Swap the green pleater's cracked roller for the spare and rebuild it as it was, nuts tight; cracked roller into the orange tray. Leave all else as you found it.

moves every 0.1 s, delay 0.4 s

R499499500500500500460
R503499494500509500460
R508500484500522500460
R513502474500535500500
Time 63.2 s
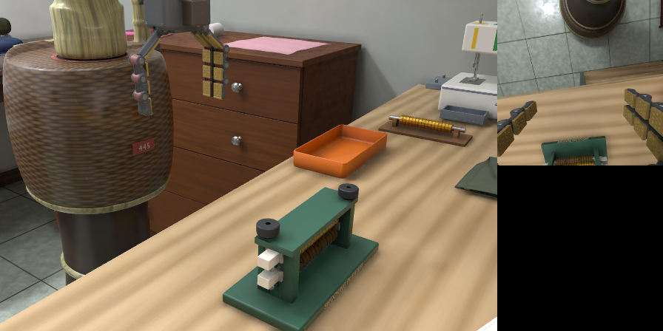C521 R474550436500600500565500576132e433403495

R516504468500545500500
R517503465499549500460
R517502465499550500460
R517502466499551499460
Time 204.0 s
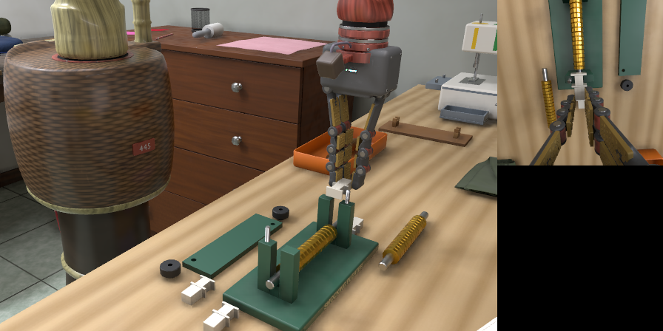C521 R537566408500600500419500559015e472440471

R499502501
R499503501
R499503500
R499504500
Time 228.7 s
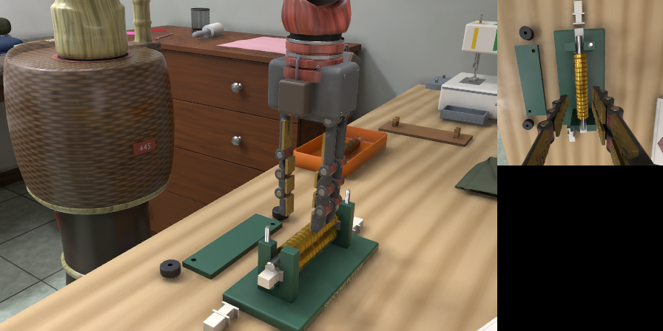C521 R517566383500600500582500442037e462444457

R466514470
R473526476
R481533483
R489532492
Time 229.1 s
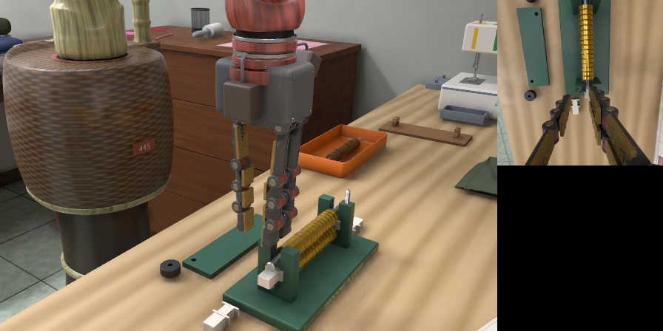C521 R502565369500600501582500442030e455447450

R495523497
R499511501
hold
hold
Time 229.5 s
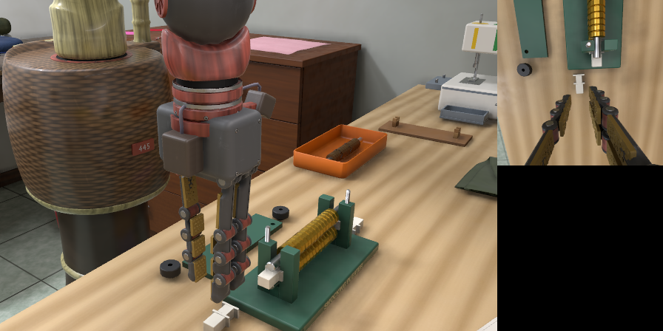C521 R490575357500600501582500442030e450458442

hold
hold
hold
hold
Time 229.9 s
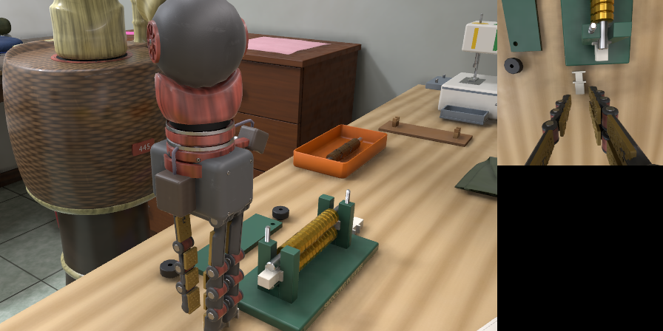C521 R489582356500600500582500442030e450462440

R501498502
hold
hold
hold
R499505501500499500500
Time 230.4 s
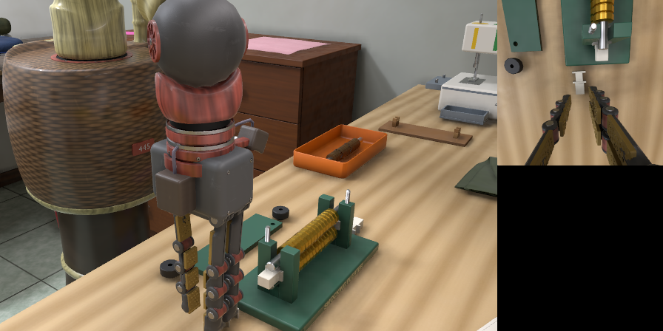C521 R489582356500600500582500442030e450462440

R499512501500498500500
R499515502
R500511502
R500504501
hold
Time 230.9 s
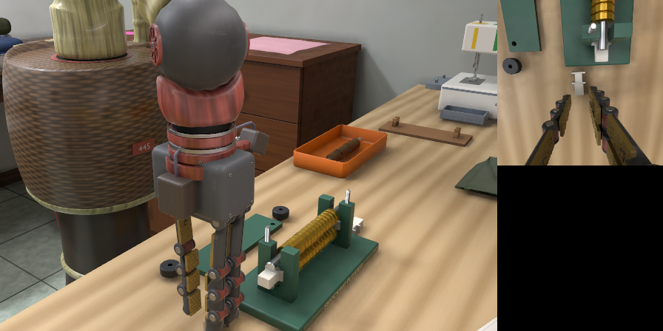C521 R489584356500600500582500443030e450463440

hold
R500498502499500499479
hold
R500498502500500500500
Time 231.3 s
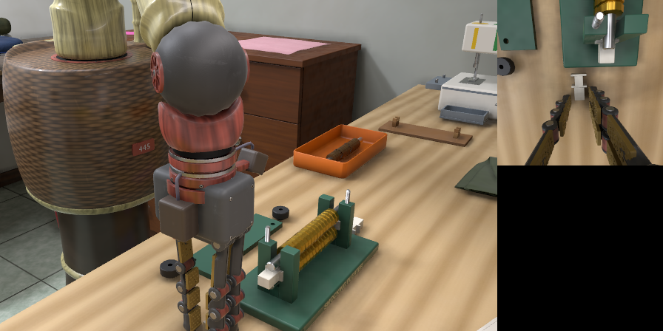C521 R490588356500600500583500444030e451466439

hold
hold
hold
hold
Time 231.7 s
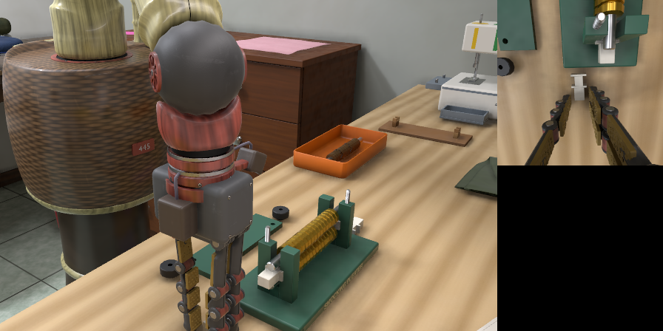C521 R490588356501600500583499444030e451466439

hold
hold
hold
hold
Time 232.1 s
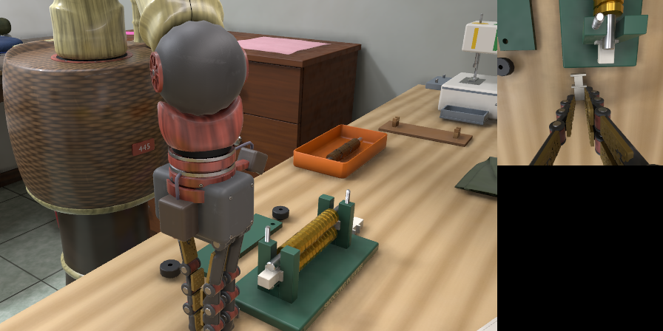C521 R490588356500600500583500444015e451466439

hold
R499484501
R499469501
R501453502500501500500
R503448504
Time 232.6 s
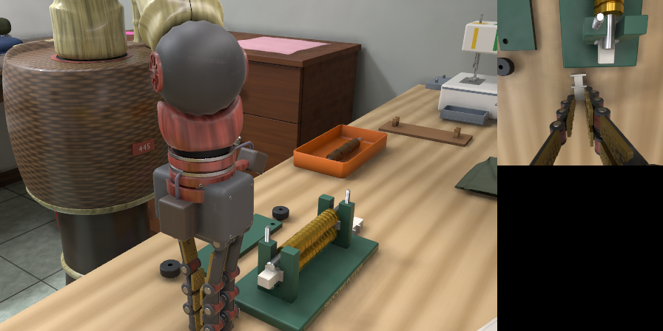C521 R490588356500600500583500444015e451466439

R511446507500502500500
R520453512
R532471518500502501500
R538492521501502501500
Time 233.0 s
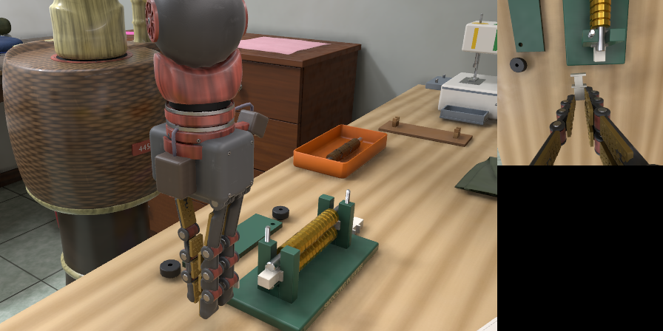C521 R490575356501600500582499443015e450459441

R527512515
R510521506
R499515502
hold
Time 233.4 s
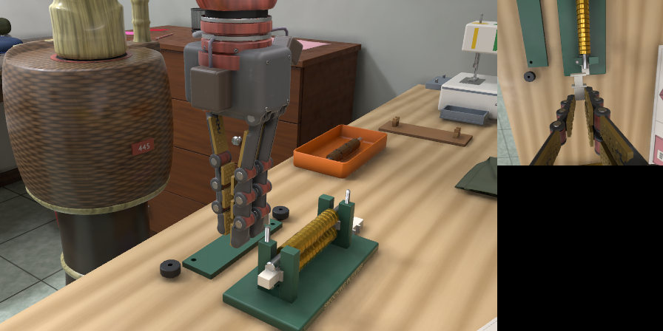C521 R500559362500600499580500441015e452449447

hold
R500497502
hold
hold
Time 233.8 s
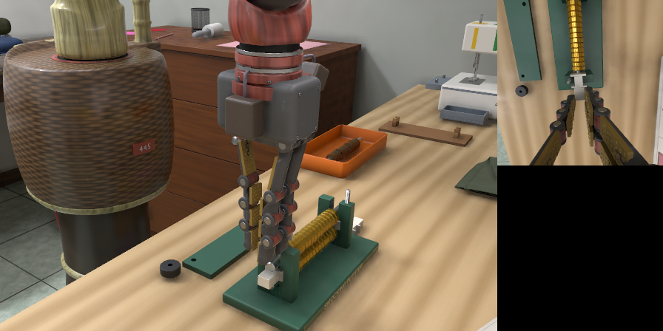C521 R505566364500600501580501440015e457453447

hold
R499498501
hold
hold
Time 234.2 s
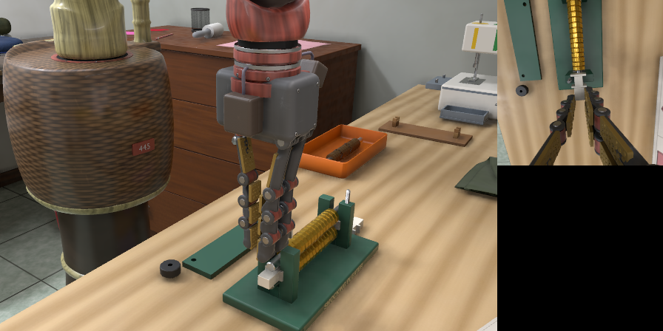C521 R505566364500600500580500440015e456453448

hold
R500499501
R500500501
R500501502
R500501502499500500500
